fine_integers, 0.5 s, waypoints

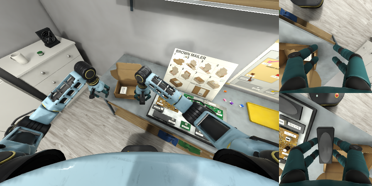R 462 -19 108, 0 0 -100, 1 100 0, 31, tips 18 -23 131, 19 24 131, -19 24 131, -19 -23 131. L 463 246 153, 9 0 -100, 0 100 0, 37, tips 18 27 131, 19 -27 131, -19 -27 131, -19 27 131. Base. Head 0 56. Camera 125 3 668, 55 0 -83, 0 -100 0
46243,-1902,10779,-102,-31403,73,3136,1839,-2334,13053,1857,2421,13089,-1857,2405,13072,-1857,-2345,13064,46285,24649,15308,41,30549,-3,3730,1811,2664,13103,1857,-2687,13118,-1857,-2707,13136,-1857,2676,13104,0,0,0,-23,9799

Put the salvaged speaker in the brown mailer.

46225,-1926,10813,-104,-31407,66,1631,1828,-190,12324,1857,-1122,11362,-1857,-1060,11296,-1857,997,11485,46264,24624,15330,40,30544,-1,3729,1810,2756,13051,1857,-2743,13139,-1857,-2701,13141,-1857,2704,13144,6546,9456,-709,-51,9789
